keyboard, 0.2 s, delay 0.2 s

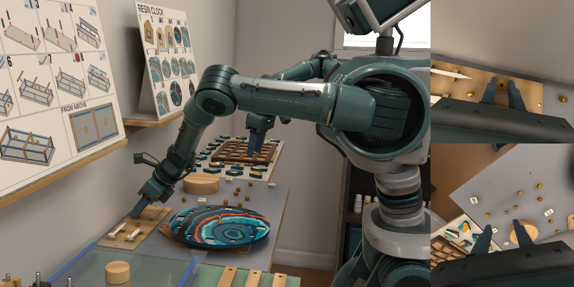R 131 339 1397, -17 98 10, -51 0 -86, 45. L -203 460 1161, -59 80 13, 23 0 97, 24. Base. Camera 482, 1 22 97, 100 -2 0

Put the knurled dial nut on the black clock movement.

L> d36 r16 s14 q4 x13
